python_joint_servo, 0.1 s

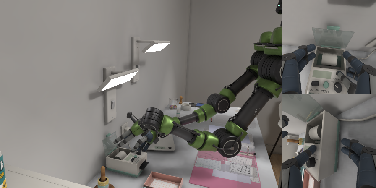R joints -36 45 32 108 -39 42, 676 342 793, 49 66 -57, 14 -71 -69, 59, tips 0 -39 145, 12 37 146, -12 37 146. L joints 29 27 90 56 -92 57, 713 413 884, 76 3 -65, 1 -100 -4, 66, tips 0 43 145, 12 -40 147, -12 -40 147. Torso joints 485. Camera 268 1315 1338, 35 -91 -23, -93 -36 1
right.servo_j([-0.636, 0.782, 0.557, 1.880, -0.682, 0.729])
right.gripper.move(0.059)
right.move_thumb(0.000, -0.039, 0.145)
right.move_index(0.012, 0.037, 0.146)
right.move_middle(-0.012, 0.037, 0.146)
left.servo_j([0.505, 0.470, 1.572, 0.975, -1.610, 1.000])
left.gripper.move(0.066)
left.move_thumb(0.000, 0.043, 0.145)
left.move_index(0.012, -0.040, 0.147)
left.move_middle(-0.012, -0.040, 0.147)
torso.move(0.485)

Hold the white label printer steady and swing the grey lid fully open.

right.servo_j([-0.638, 0.788, 0.529, 1.872, -0.678, 0.722])
right.gripper.move(0.044)
right.move_thumb(0.000, -0.026, 0.144)
right.move_index(0.012, 0.038, 0.146)
right.move_middle(-0.012, 0.038, 0.146)
left.servo_j([0.511, 0.478, 1.548, 1.006, -1.634, 1.020])
left.move_thumb(0.000, 0.042, 0.145)
left.move_index(0.012, -0.041, 0.147)
left.move_middle(-0.012, -0.041, 0.147)
